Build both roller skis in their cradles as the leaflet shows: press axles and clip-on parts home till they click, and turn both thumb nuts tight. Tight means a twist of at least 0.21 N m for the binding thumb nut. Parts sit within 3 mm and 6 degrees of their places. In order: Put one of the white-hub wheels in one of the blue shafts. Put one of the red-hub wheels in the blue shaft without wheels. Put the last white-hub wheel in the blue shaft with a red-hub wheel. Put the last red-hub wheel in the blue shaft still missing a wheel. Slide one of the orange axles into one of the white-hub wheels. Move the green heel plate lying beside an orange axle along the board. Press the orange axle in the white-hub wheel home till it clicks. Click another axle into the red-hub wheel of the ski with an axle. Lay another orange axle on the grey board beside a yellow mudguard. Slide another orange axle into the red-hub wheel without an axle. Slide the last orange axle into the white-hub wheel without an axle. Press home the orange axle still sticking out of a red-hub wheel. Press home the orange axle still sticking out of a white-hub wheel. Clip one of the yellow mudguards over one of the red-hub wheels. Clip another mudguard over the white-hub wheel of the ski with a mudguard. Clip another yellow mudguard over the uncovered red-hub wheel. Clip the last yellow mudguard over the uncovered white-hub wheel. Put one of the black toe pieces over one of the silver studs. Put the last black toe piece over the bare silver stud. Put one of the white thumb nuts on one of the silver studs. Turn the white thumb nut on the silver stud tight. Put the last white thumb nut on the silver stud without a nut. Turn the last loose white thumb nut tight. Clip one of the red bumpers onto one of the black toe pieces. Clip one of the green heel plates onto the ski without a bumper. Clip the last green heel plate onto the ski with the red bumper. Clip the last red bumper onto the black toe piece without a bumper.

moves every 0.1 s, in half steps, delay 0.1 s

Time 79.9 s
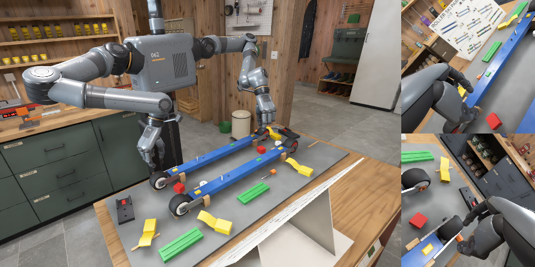C527 R451613421506598519445519418018t517522624i526570625m506544575r487540566e385531403 L563605465501600500481500598018t517478624i526430626m506456575r487459566e565527574

R522478453491420500500
R519480453490418497500
R519484453491418495500
R519486453491418495500
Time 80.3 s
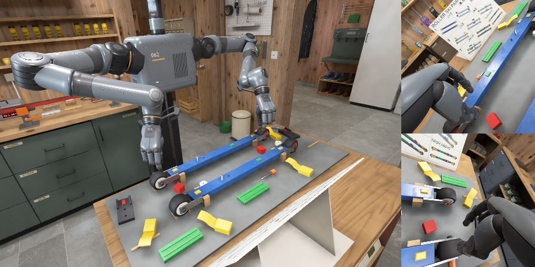C527 R455609410496599512502512401018t517522624i526570625m506544575r487540566e378521406 L563605465501600500481500598018t517478624i526430626m506456575r487459566e565527574

R519486453492420493500
R519488453495420493500
R515492456498424492500
R513494459499430490500
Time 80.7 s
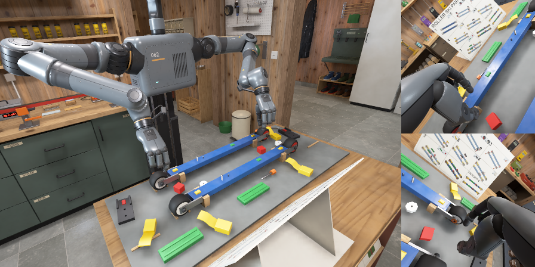C527 R459606400495600504559506419018t517522624i526570625m506544575r487540566e369512414 L563605465501600500481500598018t517478624i526430626m506456575r487459566e565527574

R512494466499446490500
R508494473499464493500
R503498486500482496500
R503498495499494497500
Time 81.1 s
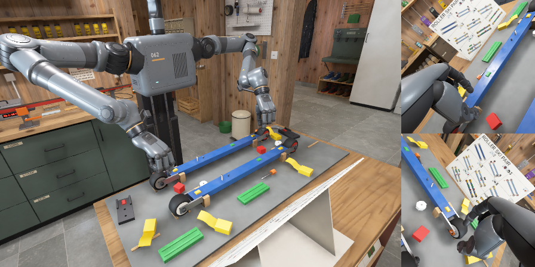C527 R462605393499600501586501450018t517522624i526570625m506544575r487540566e367510416 L563605465501600500481500598018t517478624i526430626m506456575r487459566e565527574

hold
hold
L500494500i500499499
L501488503t500504500i501496499
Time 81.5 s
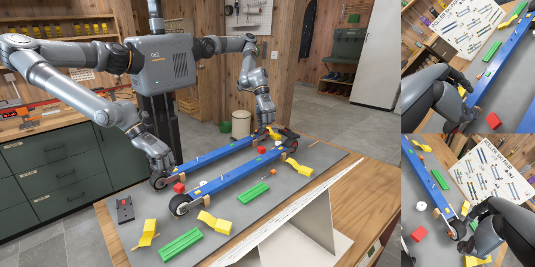C527 R462604392500600500588500452018t517522624i526570625m506544575r487540566e366510416 L563605465501600500481500598018t517478624i526430626m506456575r487459566e565527574

L509492521501498503500
L520502543502496505500
L535512569500492509500
L540518584500492512500
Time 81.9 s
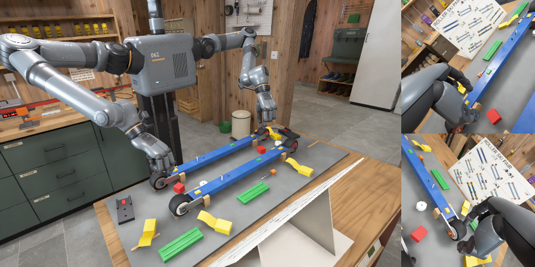C527 R462605392500600501588500452018t517522624i526570625m506544575r487540566e366510416 L565604469499600501479499598023t517481624i526426625m506456575r487459566e563518576

L534520583502496513500
L530518574500496512500
L529516567500494512500
L529522571500494512500
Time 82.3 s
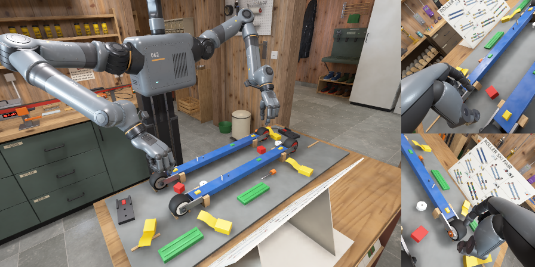C527 R462605392500600501588500452018t517522624i526570625m506544575r487540566e366511416 L573607486491600501475497597024t517482624i526426625m506456575r487459566e559498573

R499500502 L532528582501494510500
L534532583500494512500
L540540593502492513500
L546550603501492514500
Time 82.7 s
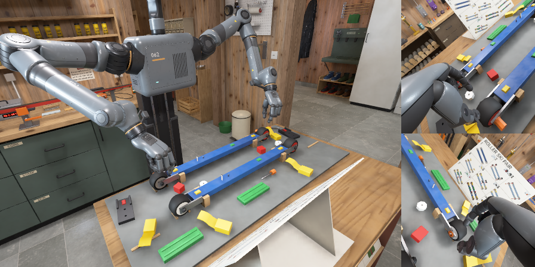C527 R462604392500600500588500452018t517522624i526570625m506544575r487540566e366511416 L580612502483599500471495596024t517482624i526426625m506456575r487459566e556498577

L546552603499492513500
L543552599499492513500
L532542575500494509500
L519532545502496505500
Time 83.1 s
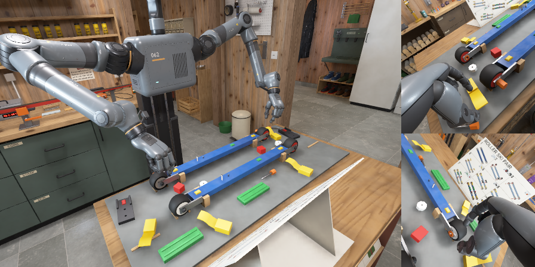C527 R462605392500600501588500452018t517522624i526570625m506544575r487540566e366511416 L589623523473596499466492594024t517482624i526426625m506456575r487459566e558502577

L508524518501498503500
L503518504
L500510500
hold
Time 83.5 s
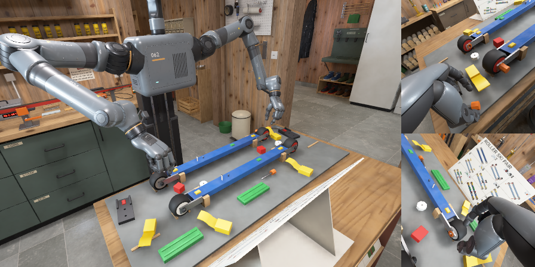C527 R462605392500600501588500452018t517522624i526570625m506544575r487540566e366511416 L592629529470595498465491593024t517482624i526426625m506456575r487459566e560507577

hold
hold
L501518498500506500500t500496500i500501500
L501536498500512500500t500494500i500504500
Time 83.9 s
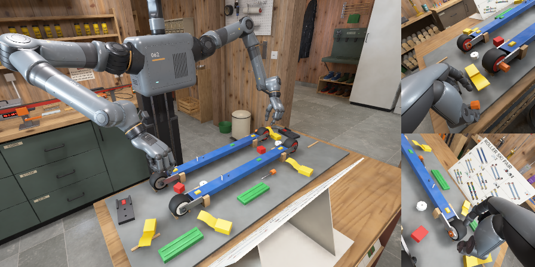C527 R462605392500600500588500452018t517522624i526570625m506544575r487540566e366511416 L592629529470595498465491593024t517482624i526426625m506456575r487459566e560507577

L501544498500510500500t500494500
L503540499t500495500i500504500
L500528500t500496500i500504500
L500516500t500496500
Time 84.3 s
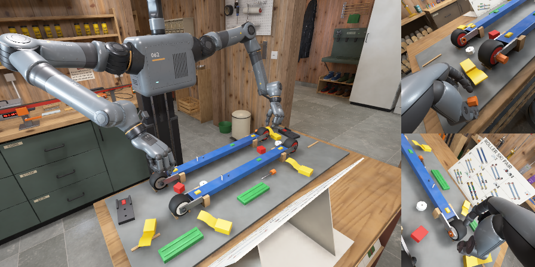C527 R462605392500600501588500452018t517522624i526570625m506544575r487540566e366511416 L592638529470595500471491595016t517476624i526430625m506456575r487459566e563515576

Lt500496500i500504500
L499504502t500496500
Lt500496500i500503500
Lt500496500i500504500
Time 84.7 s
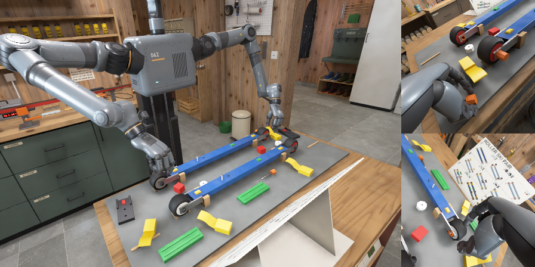C527 R462605392500600501588500452018t517522624i526570625m506544575r487540566e366510416 L592639529470595500471491595010t517471624i525434625m506456575r487459566e563516575

Lt500496500
Lt500496500i500504500
Lt500495500i500505500
L498502503t500498499i500503499
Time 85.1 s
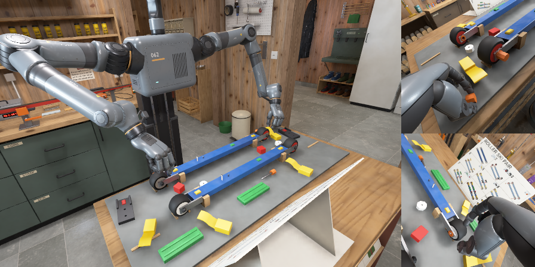C527 R462605392500600501588500452018t517522624i526570625m506544575r487540566e366511416 L592639529470595500471491595005t517467624i525435625m506456575r487459566e563516575

L498496503t500492497i499508497m500500498r500500499
L499484502t502487495i499514495m500500497r500500497
L500460500t502487496i499512496
L501442498t502493498i499507498m500500497r500500497
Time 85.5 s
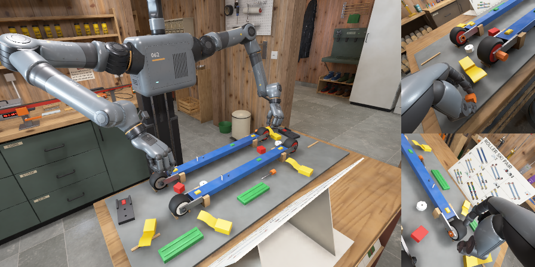C527 R462605392500600501588500452018t517522624i526570625m506544575r487540566e366511416 L592638529470595500471491595003t516466623i525437624m506456573r487459565e563515576

L497432494t502495499i499505499m500500497r500500497
L490434485i499506498m500500497
L477446462499502502500t502494498m500500497r500500497
L464462437499504502500t502492498i499509498m500500497r500500497
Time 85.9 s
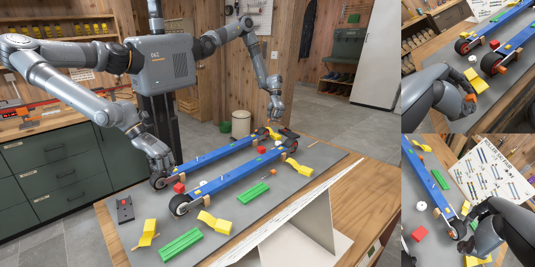C527 R462605392500600501588500452018t517522624i526570625m506544575r487540566e366511416 L591625528471596500470491595003t516466623i525436625m506456569r487459562e559504577

L450476413500504500500t502490497i499509497m500500497
L441486396500504500500t503489497i499511497m500500497r500499497
L437490390500504500500t503487496i499512496m500500497
L434492388499504502500t503486495i499514495
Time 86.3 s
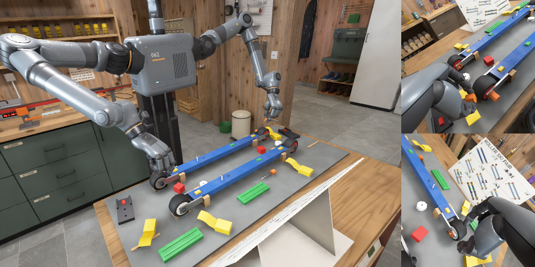C527 R462605392500600500588500452018t517522624i526570625m506544575r487540566e366511416 L581619511470596501473491596003t516466623i525437625m506456566r487459558e558502577

L438492393499504502500m500499498r500499499
L443494397498504499500t504485496
L443494397498504499500t504486496i499515495e535544462
L441494396499504502500
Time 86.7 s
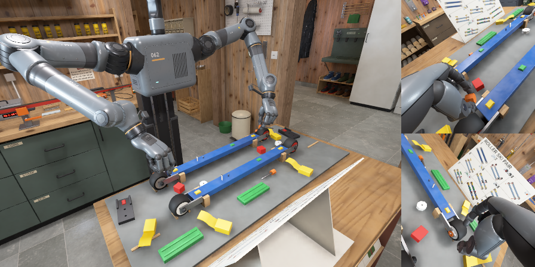C527 R462605392500600500588500452018t517522624i526570625m506544575r487540566e366511416 L567617487471596501476491597003t516465623i525437625m506455563r486458557e563510574

L447494406
L463498434502502501500
L473498453
L473498458500502500500e520490447
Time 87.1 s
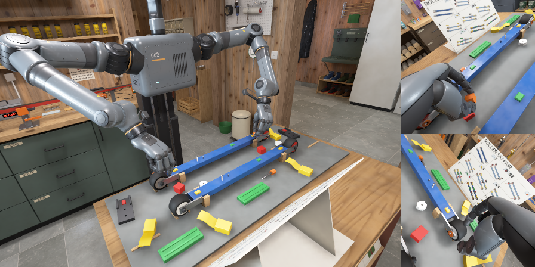C527 R462605392500600501588500452018t517522624i526570625m506544575r487540566e366511417 L557616469470595502479492597003t516465623i525437625m506455563r486458556e570516563

L474498460t503490497i499510497e520470431
L479498463t503494498i499506498e515464431
L481500464500502500500e511468435
L481500464m500500501e508470436
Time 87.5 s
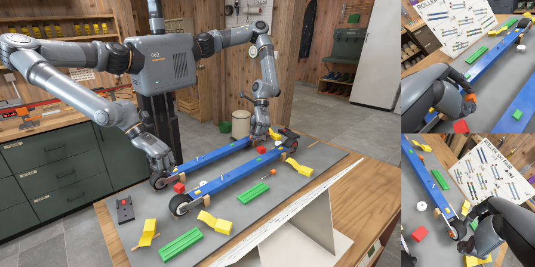C527 R462604392500600500588500452018t517522624i526570625m506544575r487540566e366510416 L552616461470595502480492598003t516466623i525437625m506455563r486458556e574512550

L483498465501502498500e505472434
L468498446r500500501
L449500415500502500500
L438502393500504500500t502492498i499508498
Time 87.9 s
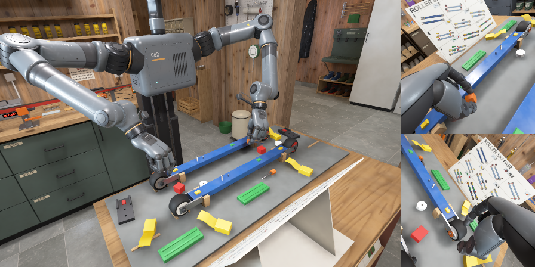C527 R462604392500600500588500452018t517522624i526570625m506544575r487540566e367510416 L547616452471596503481491598004t517466623i525437625m506455564r486457557e575506534

L435504386499506497500t502491498i499510497e471494370
L435504386t502489497i499511496r500500499e465506382
L436504389498504499500t502488497i499513496e461516394
L435504391497504501500t503486495i499514495e454518401
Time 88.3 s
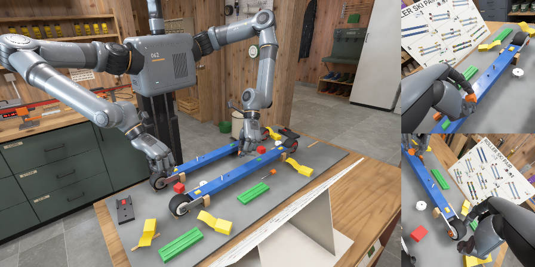C527 R462605391500600501588500452018t517522624i526570625m506544575r487540566e366511416 L533617428472596504484491598004t517466623i525437625m506455564r486457557e569504506

L433506390497504501500t503485495i499514495m500500499e447522406
L433506385498504499500e439524412
L432508387500504500500i499515495
L436510393
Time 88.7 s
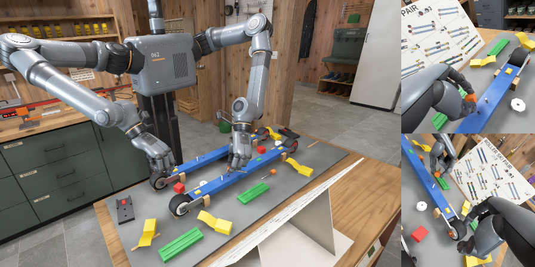C527 R462605392500600500588500452018t517522624i526570625m506544575r487540566e366510416 L519619405472596505488491599003t516465623i525437625m506455563r486458556e557509485

L441512404498504499500
L457522428
L472534455
L488544480497500501500
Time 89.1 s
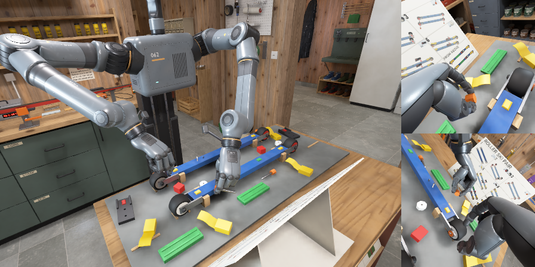C527 R462605392500600501588500452018t517522624i526570625m506544575r487540566e366510416 L507622385473596507491491599003t516465623i525437625m506455563r486458556e540515470

L498550495
L502544501t504486496i499514495
L500530500t503491498i499510497
L497516501t503494499i499506498
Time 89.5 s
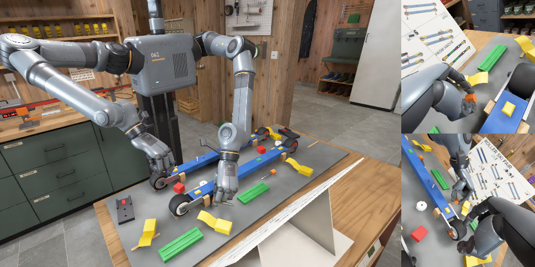C527 R462605392500600500588500452018t517522624i526570625m506544575r487540566e366510416 L506631382472596506491491599003t516465623i525437625m506455563r486458556e538526469

Lm500500501
L502500501
Lr500500501
hold
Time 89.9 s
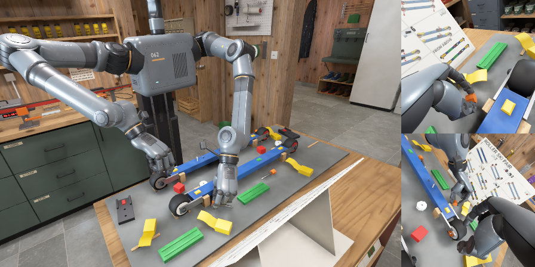C527 R462605392500600501588500452018t517522624i526570625m506544575r487540566e366510416 L505634382472596505491492599004t517467624i525437625m506455564r486458556e538528469

hold
L500506500498504492500
L501514498496508482500
L501520498496508486500
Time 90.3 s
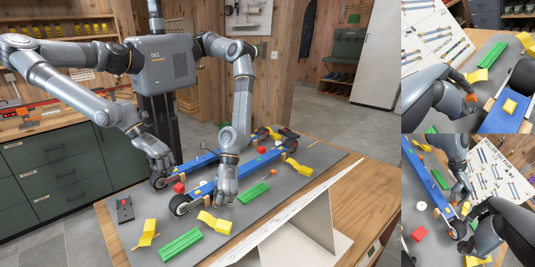C527 R462605392500600501588500452018t517522624i526570625m506544575r487540566e366510416 L506634382474596505491492599004t518467624i525437625m506455564r486457557e537528469

L500520500498504495500
L502518501
L502512501
L499508502
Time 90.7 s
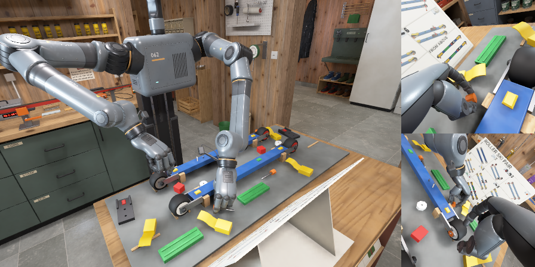C527 R462605392500600501588500452018t517522624i526570625m506544575r487540566e366510416 L506638382481598504495495600004t518467624i525437625m506455564r486457557e535531468

hold
Lt501491497i499508497
Lt502490497i499510497r500500499
Lt501492498i499508498
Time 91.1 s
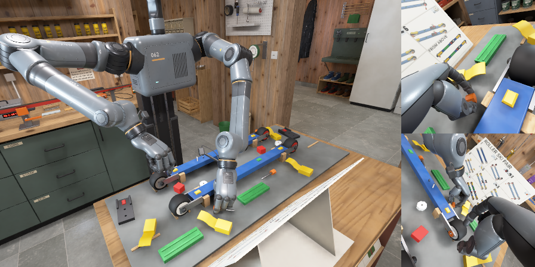C527 R462605392500600500588500452018t517522624i526570625m506544575r487540566e366510416 L506639382481598504495495600004t518467624i525437624m506455564r486457557e535532468

L500500500t501497500i500503500r500499500
L500496500t500501500i500499500r500500501
L500490500t500501500i500498500
L500482500t500502500i500498500
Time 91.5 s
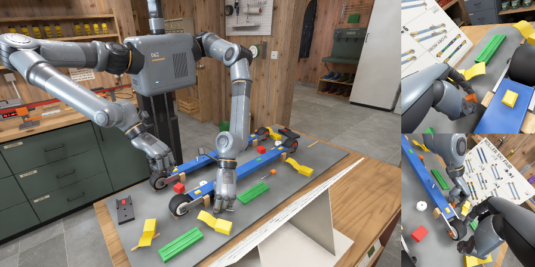C527 R462605392500600501588500452018t517522624i526570625m506544575r487540566e366510416 L506639382481598504495495600005t517467624i525436625m506455564r486457557e535531468

L502468501t500503500i500498500
L506458506501498498500t501507500i501495500m500500502r500501501
L523458517501492494500t500509500i500493500m500501505r500501504
L541466534502484488500i500496500m500502507r500501505
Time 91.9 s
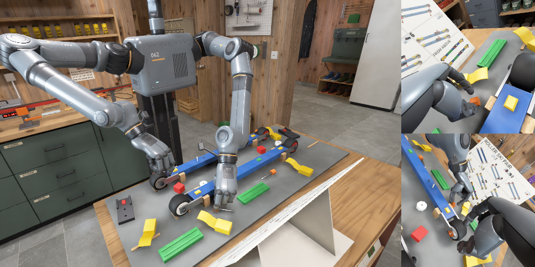C527 R462605392500600501588500452018t517522624i526570625m506544575r487540566e366510416 L507632382481598504494495600010t517471624i525434625m506455564r487458558e536525468

L568468551503476481500m500501508r500501506e516426513
L585472565506472476500r500501505e522430522
L595476576510468474500m500500504r500501504e527438529
L599480578511466472500m500500502e534456533
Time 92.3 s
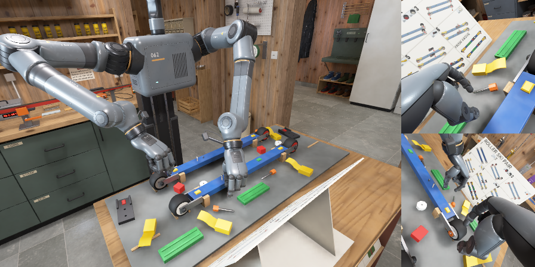C527 R462605392500600501588500452018t517522624i526570625m506544575r487540566e366511416 L520625392493600504477495597018t517478624i526429625m506456573r487459564e540510471

L600486576514466471500e543478538
L601490574515466472500e552498542
L598496575518466476500e558516548
L599500573518466476500e559530551
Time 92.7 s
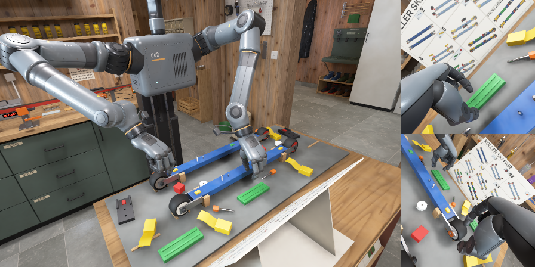C527 R462605392500600501588500452018t517522624i526570625m506544575r487540566e366511416 L542622408511599512452494588018t517478624i526429625m506456575r487460566e550504479

L596504569520468477500e552540547
L586506564518472480500e543544542
L563510547515478485500e530538533
L539514528509486491500e515530515
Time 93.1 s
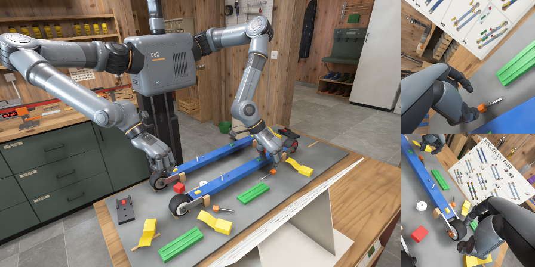C527 R462604392500600501588500452018t517522624i526570625m506544575r487540566e367510416 L563622423521594528432493573018t517478624i526429625m506456575r487460566e561511490

L517516511505494496500
L505516503
hold
hold
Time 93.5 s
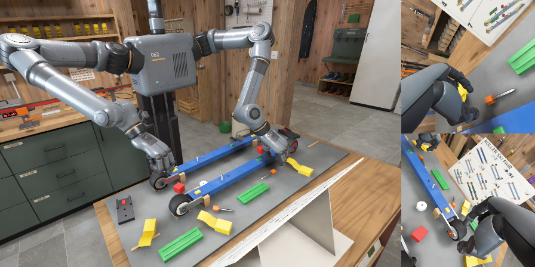C527 R462605392500600501588500452018t517522624i526570625m506544575r487540566e367510416 L568625427523591534428493569018t517478624i526429625m506456575r487460566e563516491

L500500500
hold
L500504500
L499518497500498500500
L500536496500496500500
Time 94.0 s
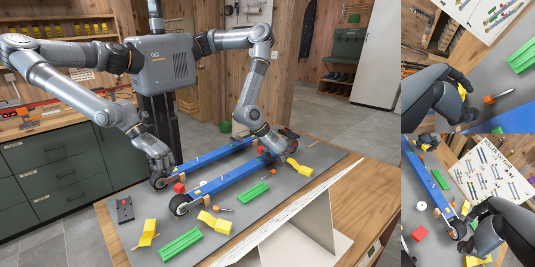C527 R462605392500600501588500452018t517522624i526570625m506544575r487540566e367510416 L568625427523591534428493569018t517478624i526429625m506456575r487460566e563517491

L500544496500496500500
L500546500
L500536500e491522488
L500524500
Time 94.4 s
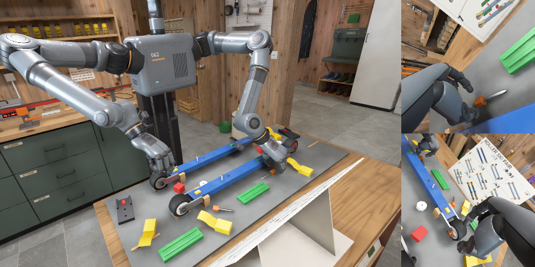C527 R462605392500600501588500452018t517522624i526570625m506544575r487540566e366510416 L568634426522591534426493567018t517478624i526429625m506456575r487460566e561524489

L500512500
hold
hold
L499502502
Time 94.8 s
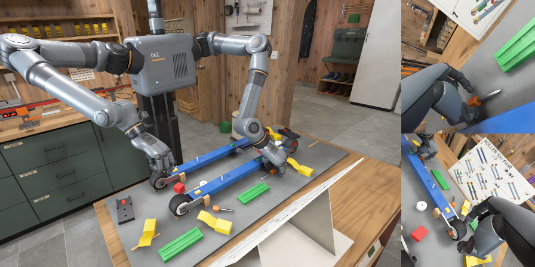C527 R462605392500600500588500452018t517522624i526570625m506544575r487540566e366510416 L568637426523591534426493567018t517478624i526430625m506456575r487460566e560526487

Lt500496499i500502500
L499504502t500493499i500504500
L496506503e505514507
L496508503502500501500t500496500i500504500
Lt500497500i500504500
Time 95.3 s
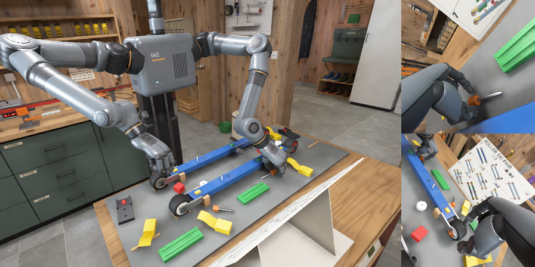C527 R462605392500600501588500452018t517522624i526570625m506544575r487540566e366511416 L568637426523591534426494567012t517473623i525432625m506456575r487460566e561526488

Li500504500
Lt500497500i500505500
Lt500497500i499505500
Lt500497500i499506500
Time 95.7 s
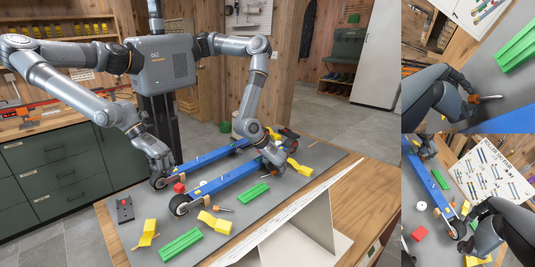C527 R462605392500600500588500452018t517522624i526570625m506544575r487540566e366511417 L568637426523591534426494567008t517470623i525434625m506456575r487460566e561527488

Lt500501500i500502499
L497506505t501495499i500507498m500500499
L497498505t501489497i499512496m500500497r500500497
L500484504t502484495i499515495e509494512
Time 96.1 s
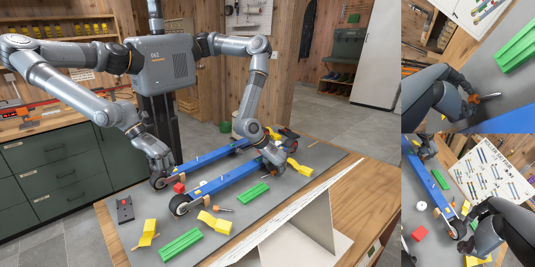C527 R462605392500600500588500452018t517522624i526570625m506544575r487540566e366511417 L568637426523591534426494567006t517470624i525437625m506456575r487460566e561527488

L502460501t501488496i499511496m500500497r500500497
L501444503t502494498i500505498m500500497r500500497
L501440510502492501500t500502501m500500497r500500497
L506448526506478506500t500501501i500500501m500500497r500500497
